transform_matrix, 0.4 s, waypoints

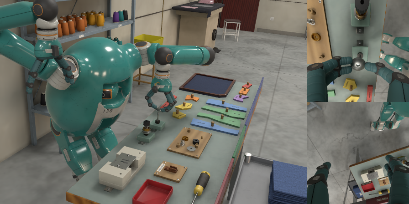R 285 -419 1126, 0 0 -100, 0 100 0, 126, tips 0 -75 146, 12 74 147, -12 74 147. L 386 28 934, 1 0 -100, -97 -25 -1, 25, tips 0 23 130, 12 -19 131, -12 -20 131. Base. Camera 1158 -962 1495, -58 71 -39, 76 65 6
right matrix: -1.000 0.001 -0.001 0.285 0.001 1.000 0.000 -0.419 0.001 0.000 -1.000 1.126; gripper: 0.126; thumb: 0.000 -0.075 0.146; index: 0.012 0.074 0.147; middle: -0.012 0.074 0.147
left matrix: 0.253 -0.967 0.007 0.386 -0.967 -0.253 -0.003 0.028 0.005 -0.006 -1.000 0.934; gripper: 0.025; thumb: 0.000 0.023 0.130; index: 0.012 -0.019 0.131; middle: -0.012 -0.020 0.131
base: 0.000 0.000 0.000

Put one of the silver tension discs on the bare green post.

left matrix: 0.220 -0.976 0.007 0.379 -0.976 -0.220 -0.006 0.025 0.008 -0.006 -1.000 0.924; gripper: 0.011; thumb: 0.000 0.017 0.127; index: 0.012 -0.014 0.129; middle: -0.012 -0.015 0.129
